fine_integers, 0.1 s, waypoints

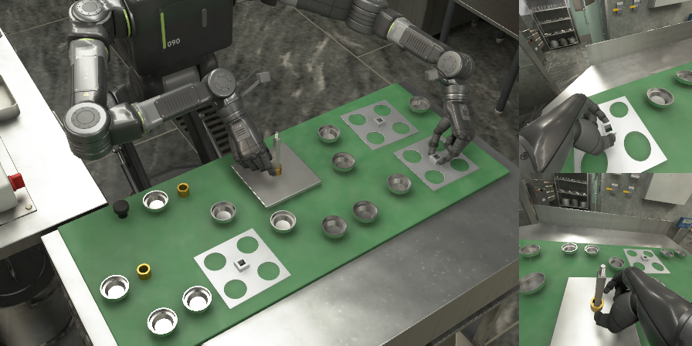R 484 2 60, 18 43 -88, 92 -39 0, 23, tips 14 21 124, 15 74 126, 6 45 69, -10 41 61, -22 40 54. L 655 385 30, -2 -47 -88, -100 3 0, 10, tips 15 -29 124, 15 -64 126, 6 -44 69, -9 -41 61, -21 -40 55. Base. Camera 1326 -574 1079, -58 38 -72, 54 84 1
48405,203,6010,-23433,-15611,-5839,2342,1427,2066,12434,1486,7353,12559,627,4463,6879,-971,4073,6074,-2195,4033,5392,65514,38454,3023,19173,-19760,4723,974,1536,-2923,12441,1500,-6405,12567,649,-4388,6891,-943,-4053,6079,-2066,-3952,5516,0,0,0

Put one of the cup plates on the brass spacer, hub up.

48781,-5051,8884,-23424,-15542,-5803,3746,1444,835,12434,1488,8580,12560,628,4330,7359,-971,4071,6442,-2092,3963,5827,64660,36522,5985,19106,-19860,4663,0,1534,-3609,12247,1602,-5589,12367,652,-4395,6501,-956,-4156,5721,-2073,-3987,5262,48,-27,10
